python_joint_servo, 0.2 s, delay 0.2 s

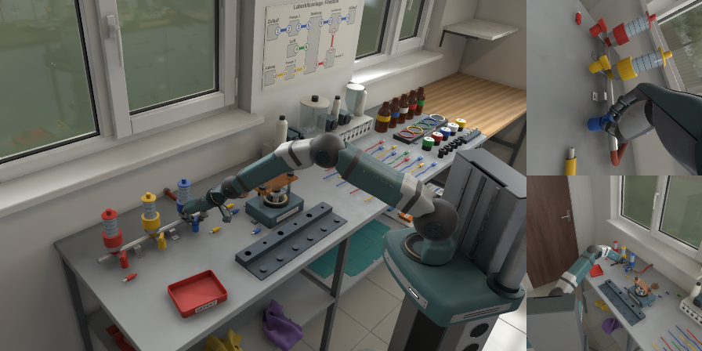R joints 40 62 71 0 -32, 636 -482 67, -2 -40 -91, 97 -24 9, 6, tips 17 37 122, 22 57 124, 5 58 124. Torso joints 653. Base. Camera 800 749 1025, -27 -81 -53, -96 28 5
arm.servo_j([0.690, 1.077, 1.231, 0.007, -0.567])
arm.gripper.move(0.006)
arm.move_thumb(0.017, 0.037, 0.122)
arm.move_index(0.022, 0.057, 0.124)
arm.move_middle(0.005, 0.058, 0.124)
torso.move(0.653)
base.move(0.000, 0.000, 0.000)

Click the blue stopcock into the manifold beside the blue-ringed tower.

arm.servo_j([0.689, 1.112, 1.210, -0.005, -0.566])
arm.gripper.move(0.000)
arm.move_thumb(0.020, 0.066, 0.108)
arm.move_index(0.019, 0.035, 0.112)
arm.move_middle(0.005, 0.049, 0.120)
